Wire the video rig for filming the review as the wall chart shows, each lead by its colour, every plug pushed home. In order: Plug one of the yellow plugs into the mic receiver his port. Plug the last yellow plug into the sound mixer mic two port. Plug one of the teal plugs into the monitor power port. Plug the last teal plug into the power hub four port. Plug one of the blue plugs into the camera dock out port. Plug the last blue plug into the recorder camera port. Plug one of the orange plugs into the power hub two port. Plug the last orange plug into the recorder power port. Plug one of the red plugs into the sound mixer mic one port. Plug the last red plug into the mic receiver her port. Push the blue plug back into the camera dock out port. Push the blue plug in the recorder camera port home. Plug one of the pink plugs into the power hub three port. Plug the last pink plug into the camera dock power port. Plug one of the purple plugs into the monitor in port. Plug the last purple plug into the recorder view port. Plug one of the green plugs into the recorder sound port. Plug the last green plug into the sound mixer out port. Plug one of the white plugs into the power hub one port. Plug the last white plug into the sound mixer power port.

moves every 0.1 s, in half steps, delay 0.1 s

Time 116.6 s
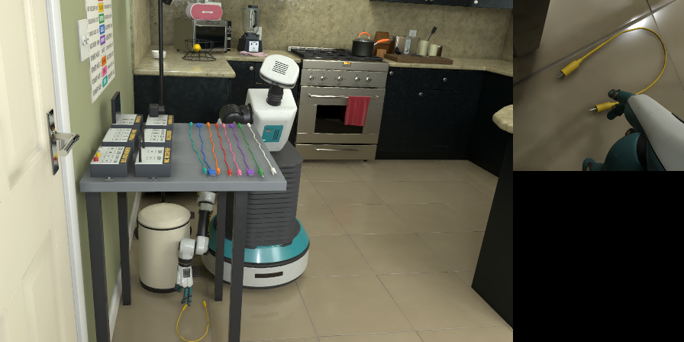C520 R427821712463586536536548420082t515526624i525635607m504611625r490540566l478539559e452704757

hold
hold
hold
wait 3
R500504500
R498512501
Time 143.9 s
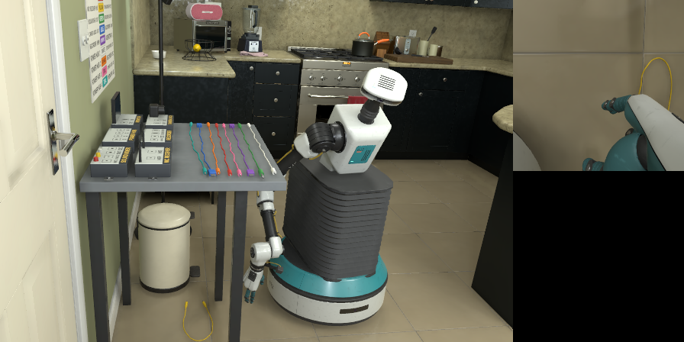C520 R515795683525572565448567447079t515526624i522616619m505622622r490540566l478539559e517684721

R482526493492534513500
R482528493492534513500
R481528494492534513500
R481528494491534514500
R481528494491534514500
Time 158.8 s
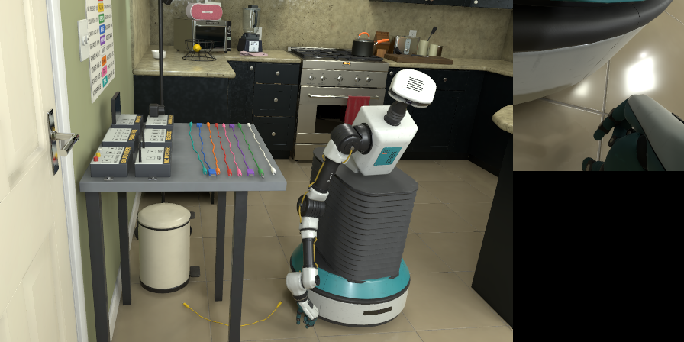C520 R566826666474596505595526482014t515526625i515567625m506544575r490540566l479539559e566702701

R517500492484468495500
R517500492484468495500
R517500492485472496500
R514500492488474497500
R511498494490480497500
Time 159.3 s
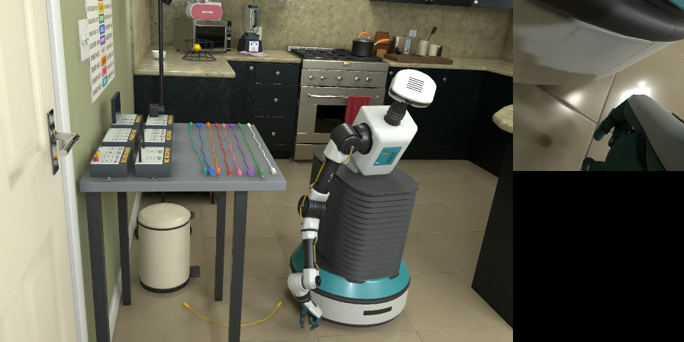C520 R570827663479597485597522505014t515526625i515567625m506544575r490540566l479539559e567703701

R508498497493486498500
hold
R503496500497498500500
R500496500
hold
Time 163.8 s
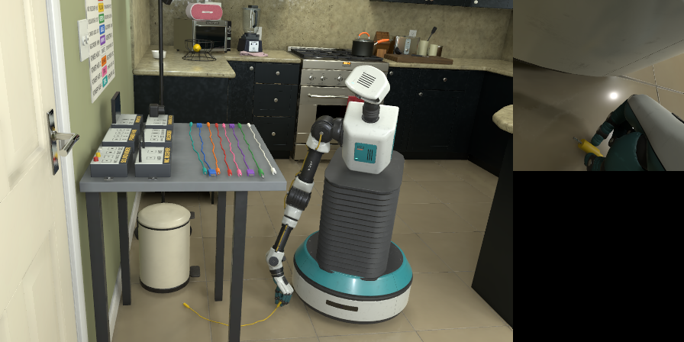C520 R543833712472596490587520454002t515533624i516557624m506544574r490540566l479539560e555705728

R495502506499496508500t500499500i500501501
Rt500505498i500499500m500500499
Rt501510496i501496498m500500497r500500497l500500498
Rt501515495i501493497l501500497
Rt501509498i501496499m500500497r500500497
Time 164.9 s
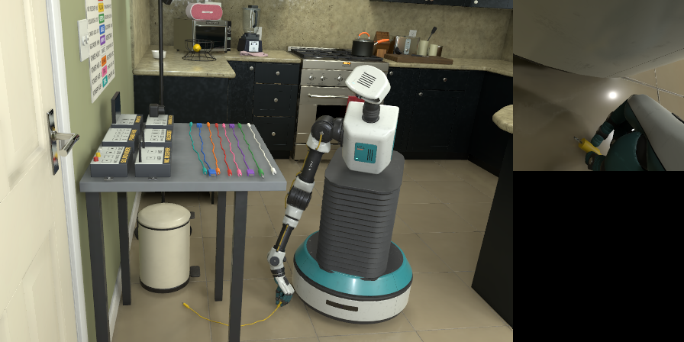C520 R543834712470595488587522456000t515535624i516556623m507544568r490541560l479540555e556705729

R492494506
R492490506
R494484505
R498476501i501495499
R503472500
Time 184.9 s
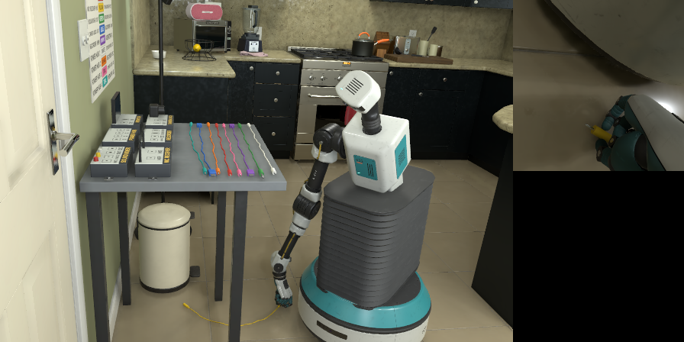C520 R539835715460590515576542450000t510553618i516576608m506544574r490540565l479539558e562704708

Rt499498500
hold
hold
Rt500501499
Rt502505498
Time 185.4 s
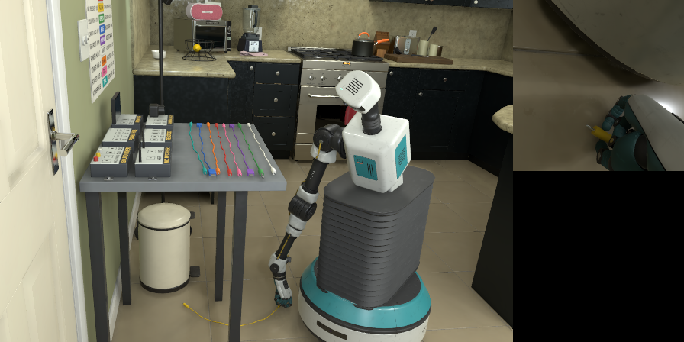C520 R540835715461591515576541450000t509551617i516576607m506544574r490540565l479539558e557704702

Rt504513494
Rt505514491
Rt505514490
Rt505514490
Rt505514490
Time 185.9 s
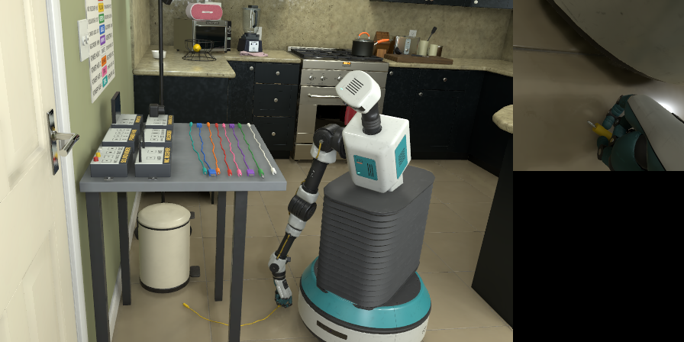C520 R539835716461591515576541450000t511557614i516578607m506544574r490540565l479539558e557704703

hold
Rt505514490
hold
hold
Ri500499500e516502511
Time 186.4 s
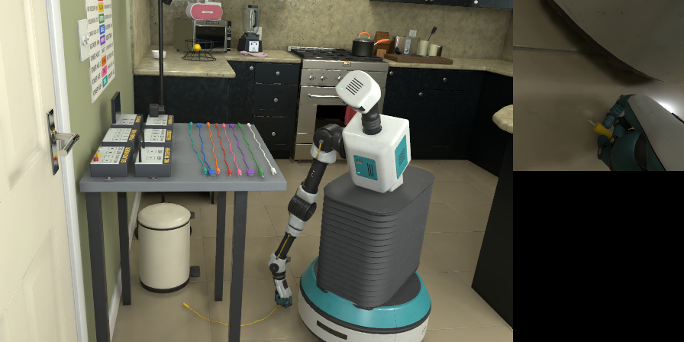C520 R539835716461591515576541450000t511557614i516579607m506544574r490540565l479539558e557704703

R505496496
R505494496
R505492496i500497500
R502490499t503512491
R502488499t502512491
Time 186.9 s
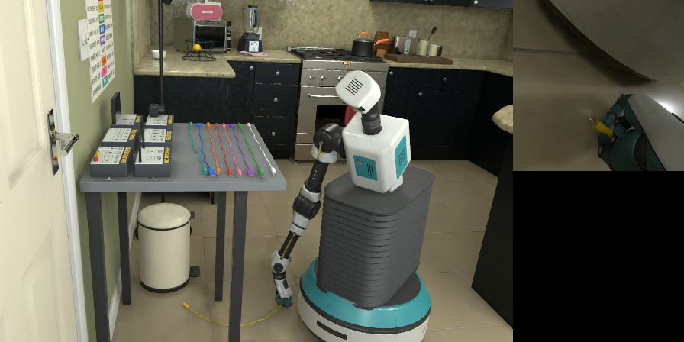C520 R539834715461591515576541450000t512559612i516581607m506545574r490540565l479539558e562705708

R501484502i500496500
R502482499t502512491
R501480502
R500480500
R501484502
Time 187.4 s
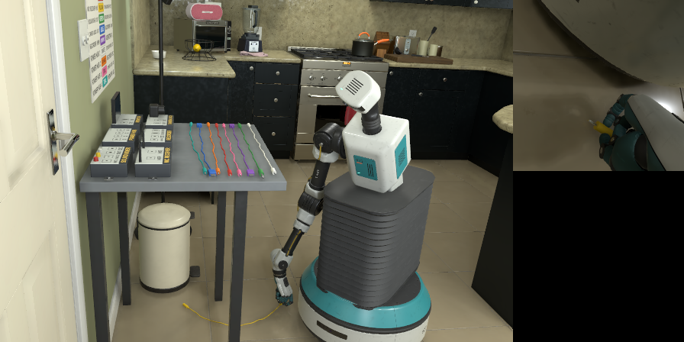C520 R540831715460591515576542450000t511560612i516581608m506545574r490540565l479539558e569703716

hold
hold
hold
R500488500
R500476500
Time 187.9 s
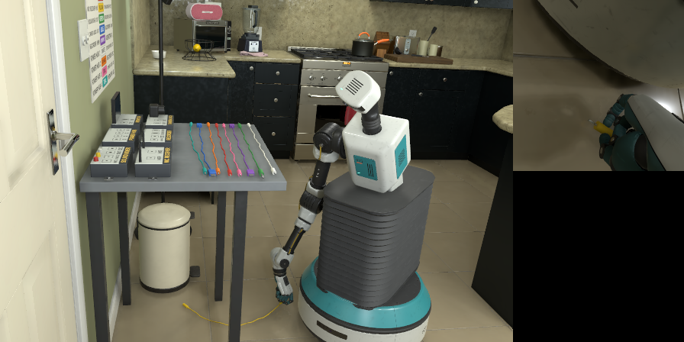C520 R540830715460591515576542450000t511560612i516581608m506545574r490540565l479539558e570703718

R501462502
R500452500
R500440500
R500432500
R500432500
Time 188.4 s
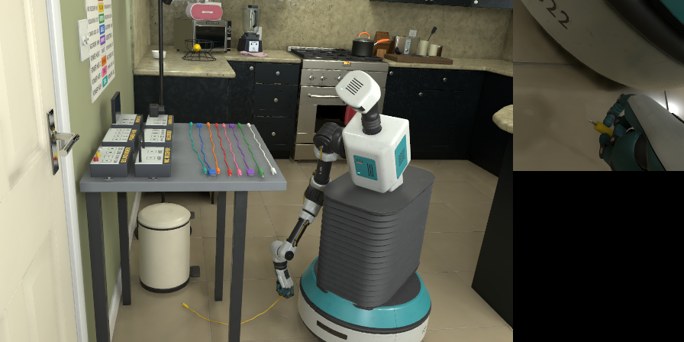C520 R540819715461591515576542450000t511560612i516581608m506545574r490540565l479539558e577698730

R500440500
R500454500
R500466500
R500480500
hold
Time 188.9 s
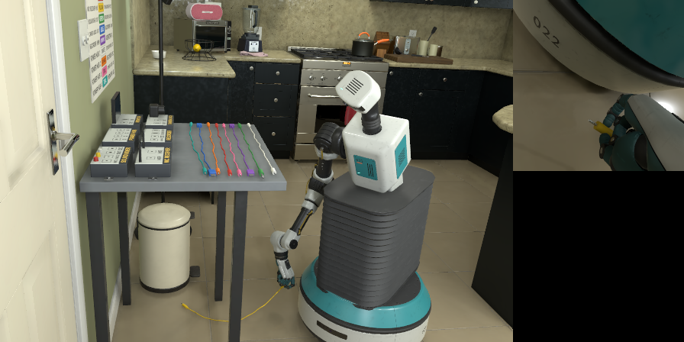C520 R540808715460591515576542450000t511560612i516581608m506545574r490540565l479539558e581691741

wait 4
R500498500
hold
hold
hold
R500496500
R499490498e498496497
R499482498e498488497
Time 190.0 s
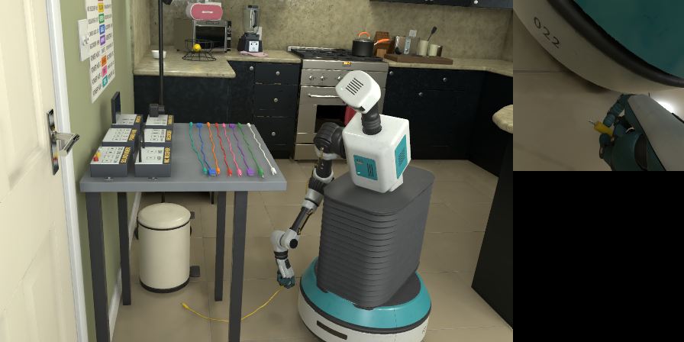C520 R539808715460591515576542450000t511560612i516581608m506545574r490540565l479539558e581691741

R498474497e499480496
R499470498e501474494
R498462497498500501500e501468494
R499456498e501460494
R500450500e502456496
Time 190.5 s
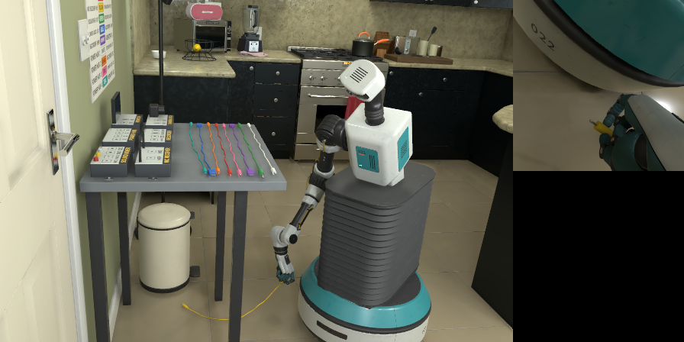C520 R538800714460590515576542450000t511560612i516581608m506545574r490540565l479539558e581685741

R502444499e504452499
R502440499e505450504
R500446500e504454499
R500452500e501456494
R500454500e502456493
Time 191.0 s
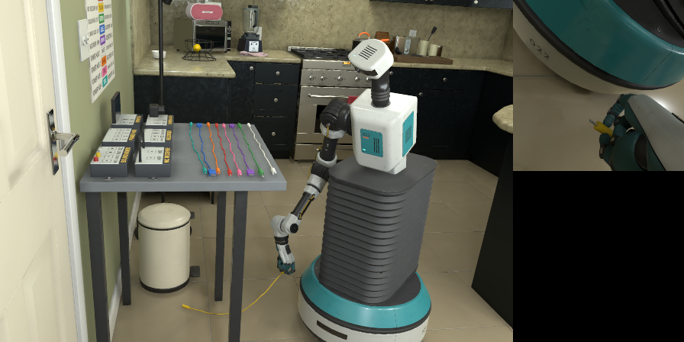C520 R538787714460590514576542450000t511560612i516581608m506545574r490540565l479539558e582672741

R502454499e501456492
R500454500e501456492
R500452500e501456494
R500452500e501456494
R503452500e502454496
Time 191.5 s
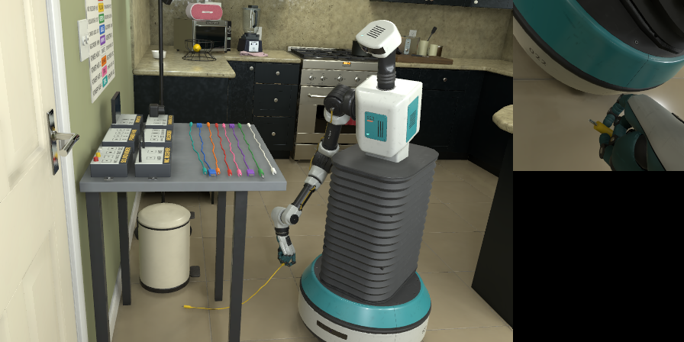C520 R538776714460590514576542450000t511560612i516581608m506545574r490540565l479539558e582663740

R503450500e503454498
R501452502e502454499
R501458502e500458493
R500454500e501456494
R502452499e502454496
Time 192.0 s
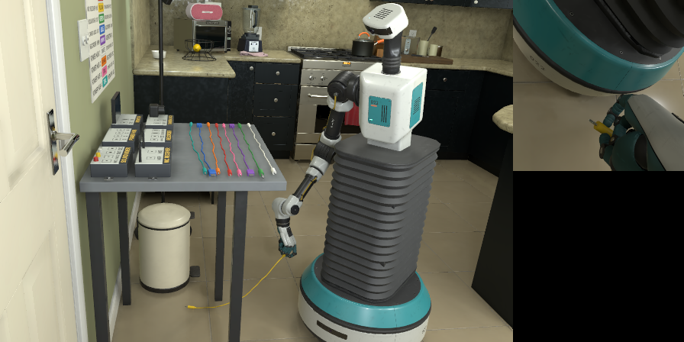C520 R538766714460590515576542450000t511560612i516581608m506545574r490540565l479539558e583652739

R503452500e500456497
R504456502e499456496
R501454502e499456496
R501454502e499456496
R500450500e502454499
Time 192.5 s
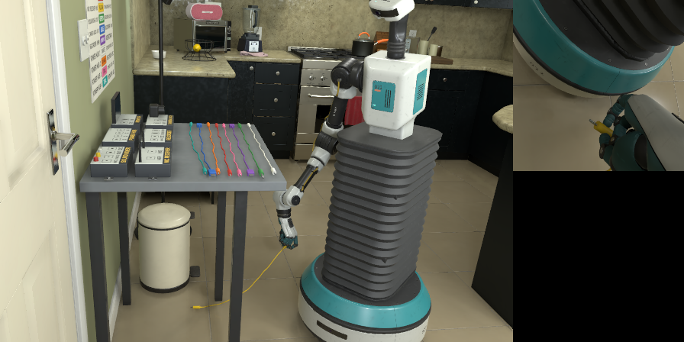C520 R538755714460590514576542450000t511560611i516581608m506545574r490540565l479539558e583641738

R501450502e500454497
R501450502e500454497
R503452500e499454496
R502452499e500454497
R503454500e499456496
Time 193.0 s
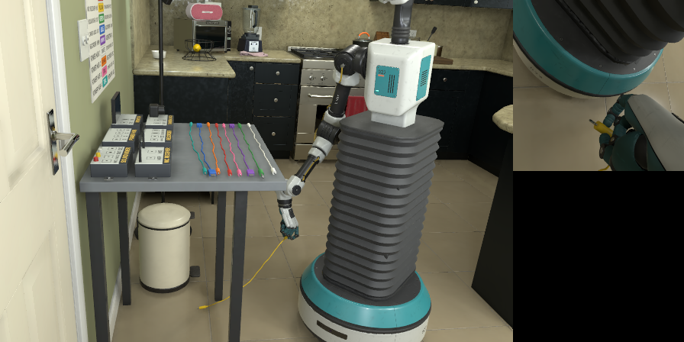C520 R539743714460590514576542450000t511560611i516581608m506545574r490540565l479539558e584629738

R501452502e499456498
R500452500e499456498
R500450500e499456498
R503452500502500499500e499454496
R503454500e498454494
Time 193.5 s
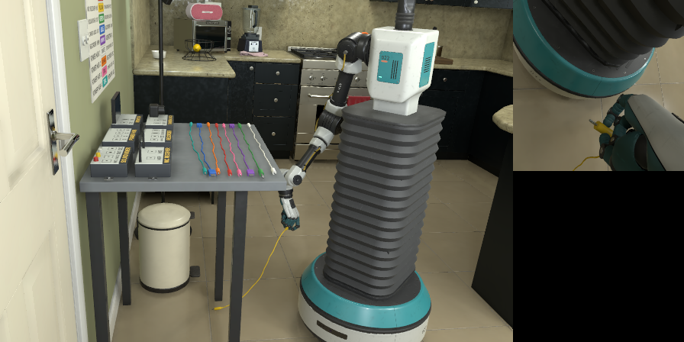C520 R539732715460590514576542450000t511560611i516581608m506545574r490540565l479539558e584618738

R503454500e499456496
R500450500e500454500
R503452500e499454498
R502454499e498454497
R502456499e498456494
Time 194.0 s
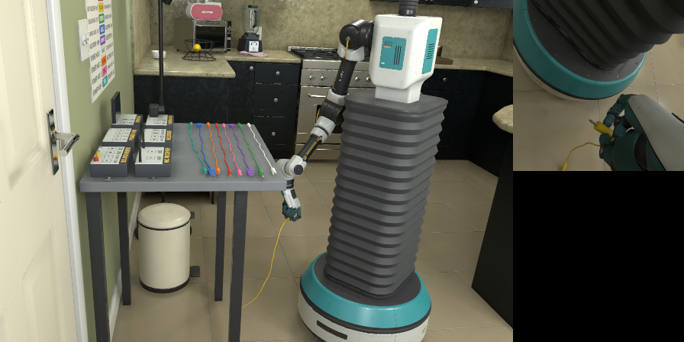C520 R539721715460591515576542450000t511560611i516581608m506545574r490540565l479539558e584607737

R500452500e499454498
R500452500e498454497
R503458500e496454491
R503466500e491456482
R502474499e492466486
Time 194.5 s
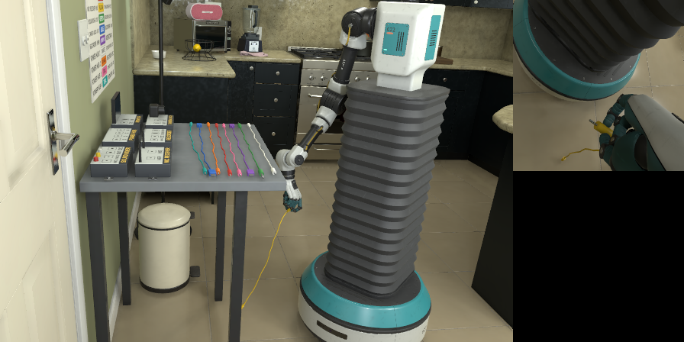C520 R539711715460591515576542450000t511560611i516581608m506545574r490540565l479539558e584596737

R500480500e494478492
R502488499502500499500
hold
hold
hold
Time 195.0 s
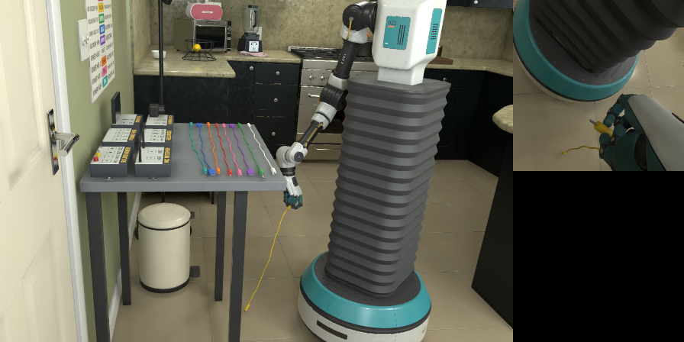C520 R539708715461591515576541450000t511560611i516581608m506545574r490540565l479539558e583591734

hold
hold
hold
hold
hold
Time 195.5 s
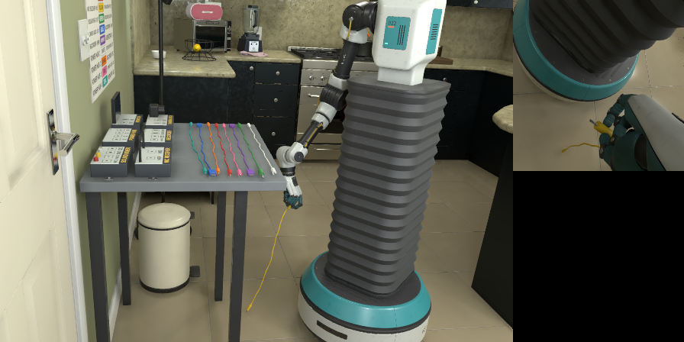C520 R539708715461591515576542450000t511560611i516581608m506545574r490540565l479539558e583591735

hold
hold
hold
hold
R494496525504506502500
R484494552508514501500
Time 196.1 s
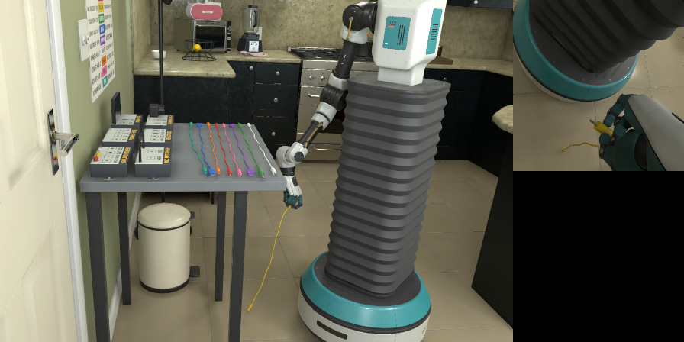C520 R539708715461591515576542450000t511560611i516581608m506545574r490540565l479539558e583591735

R478492577511520502500
R473490581514522502500
R472488586515524504500
R468484584514524505500
R471482587514524505500
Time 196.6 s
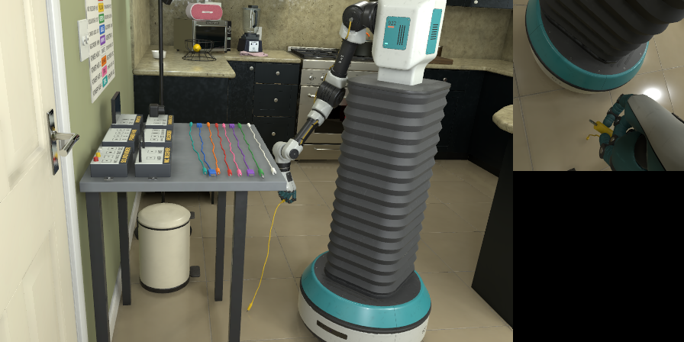C520 R534706733463588530567548443000t511560611i516581608m506545574r490540565l479539558e580589741

R471480585514524505500
R469476581515522506500
R467474583515522506500
R466470581515522506500
R463468581515522506500
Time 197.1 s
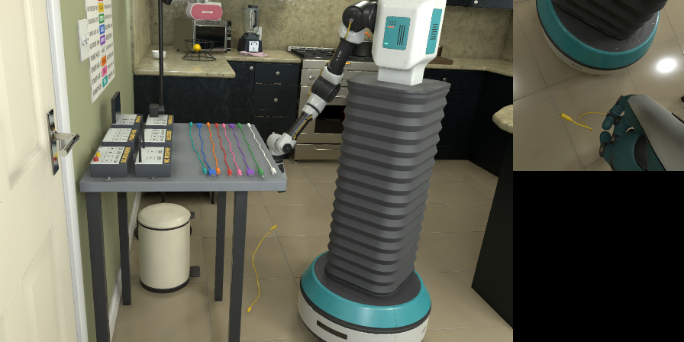C520 R526702755467582547552558437000t512562610i516577607m506546574r490540565l479539558e575585748

R462466576513522508500
R463464573513520508500
R460460573513518508500
R459456571513518508500
R455452567513518508500
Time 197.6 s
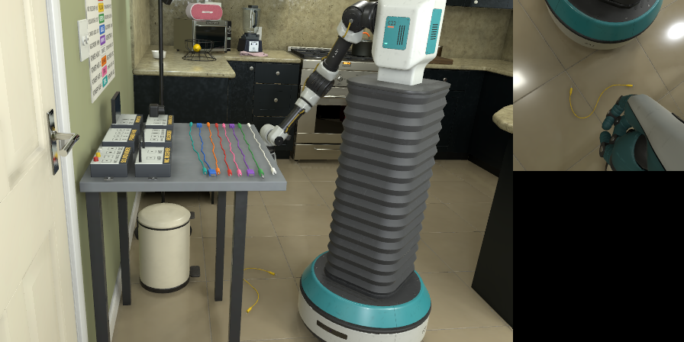C520 R517694775472574562537567436000t512562610i516577607m506546574r490540565l479539558e569580754

R454450562516516508500
R449446559516516508500
R450442553514516509500
R445438547513516508500
R443436541513516508500
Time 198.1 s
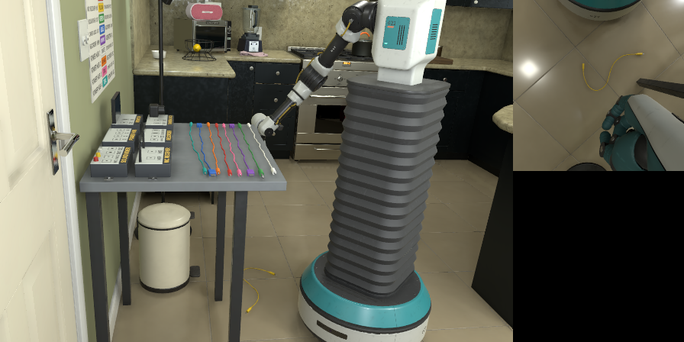C520 R505682792477564573523577440000t512562610i516577607m506546574r490540565l479539558e562575757

R439432531513520510500
R438428524513522510500
R437428513510526513500
R438428504508528514500
R442428499508528514500
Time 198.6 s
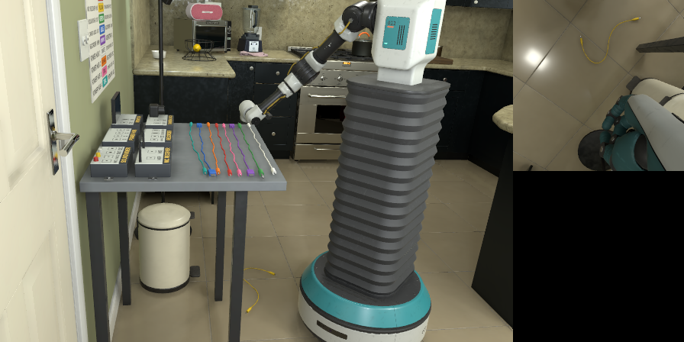C520 R490666800486555583506584446000t512562610i516577607m506546574r490540565l479539558e552569758

R444428492505528514500
R446430485504530515500
R448432481502530516500
R452434476502530516500
R454434475502530516500
